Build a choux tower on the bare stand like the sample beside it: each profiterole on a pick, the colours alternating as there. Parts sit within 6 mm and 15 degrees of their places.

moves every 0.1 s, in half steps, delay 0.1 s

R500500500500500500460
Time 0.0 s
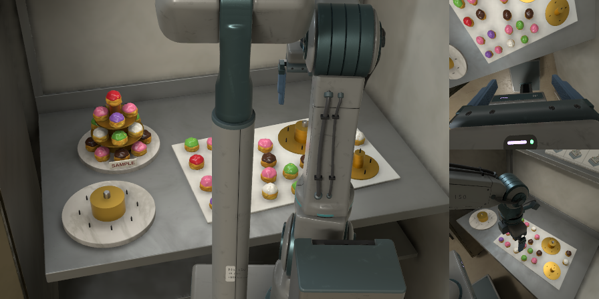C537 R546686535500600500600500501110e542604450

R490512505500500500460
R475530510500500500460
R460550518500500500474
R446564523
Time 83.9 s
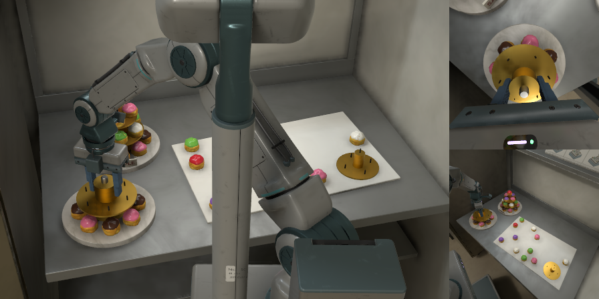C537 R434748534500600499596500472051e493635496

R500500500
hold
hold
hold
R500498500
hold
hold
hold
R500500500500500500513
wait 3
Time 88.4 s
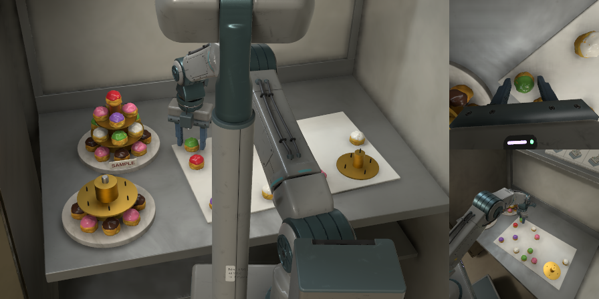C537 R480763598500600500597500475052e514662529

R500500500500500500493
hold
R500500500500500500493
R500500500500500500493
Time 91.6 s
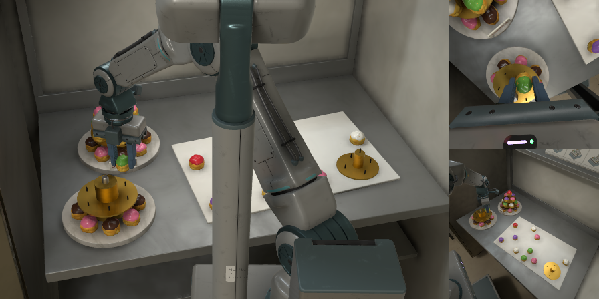C537 R444739543500600499597500475032e500631497

R499544494
R502538496
R500528500
R500520500
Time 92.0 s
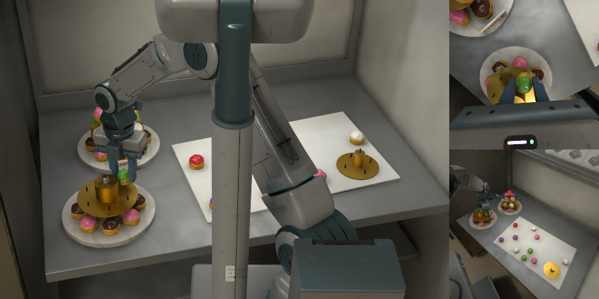C537 R444747543500600499597500475032e498634499

R500514500
R500510500
R500506500
hold
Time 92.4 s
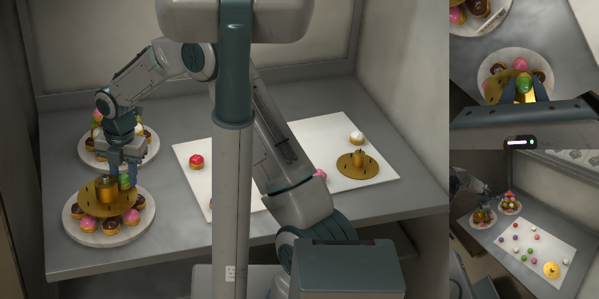C537 R444750543500600499597500475032e497635500

hold
R502500500500500500518
hold
R500500500
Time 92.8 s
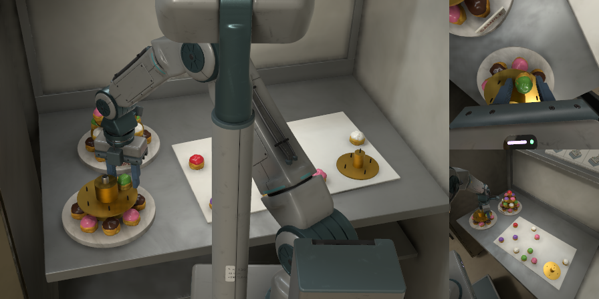C537 R444750543500600499597500475050e497635500

hold
R500496500
R502476500
R506454501
R518452502500498500500
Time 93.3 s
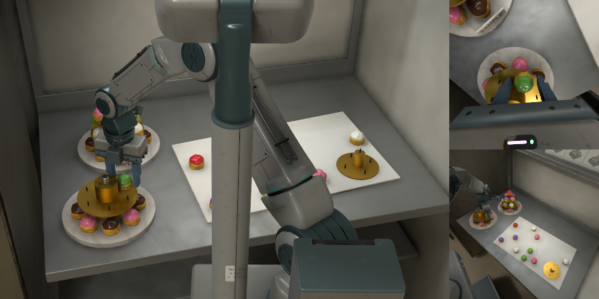C537 R444747543500600499597500475050e499633498

R537466505500494500500
R561484506500490500500
R585496510500488500500
R597508511500488500500
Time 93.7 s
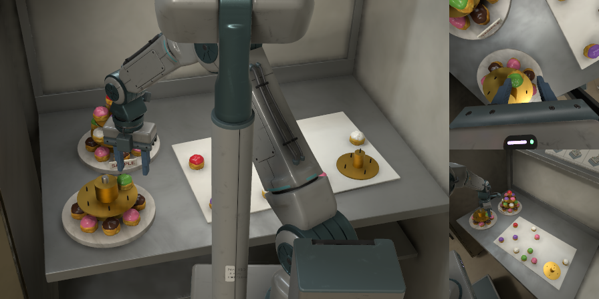C537 R457740544500600500598500482050e507627497

R602514512500486500500
R602516512500484498500
R604516512500484498500
R601516510500484500500
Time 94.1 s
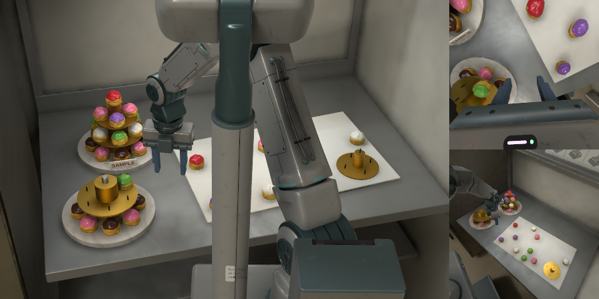C537 R479744546500600500600500493050e519623498

R601518510500484500500
R602518512500484500500
R602518512500484500500
R604516512500486500500e557500513
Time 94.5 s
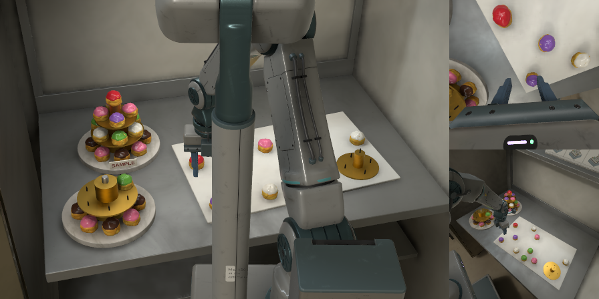C537 R498747548499600500600501504050e530621499

R602516512500486498500e557502513
R599516511500486498500
R593516509500488500500
R575514509500492500500
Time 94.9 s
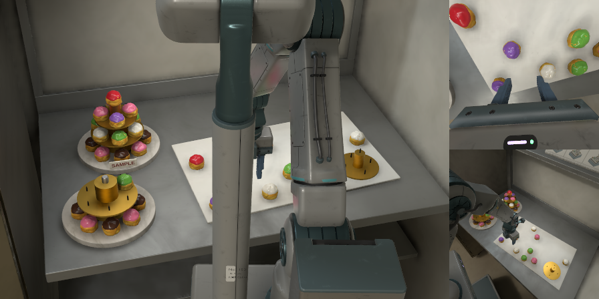C537 R523751551499600500599501515050e542622501

R553510507500494500500
R524504504
R508500501
hold
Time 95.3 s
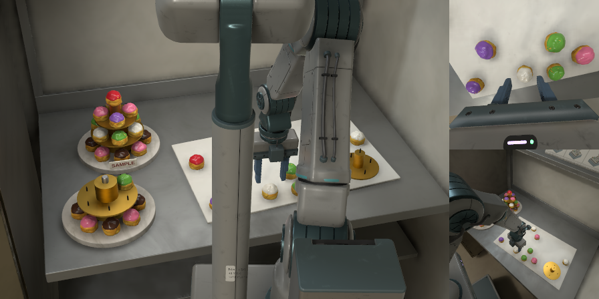C537 R530752552499600500598501518050e546622502

R500500500
R500502500
R500518500
R500536500
R500542500
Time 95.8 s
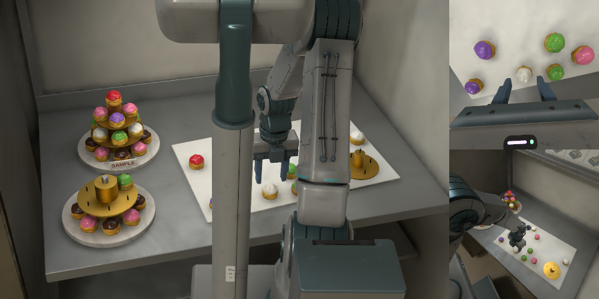C537 R530756552499600500598501518050e546624505

R500534500
R500524498
R500516500
R500510500
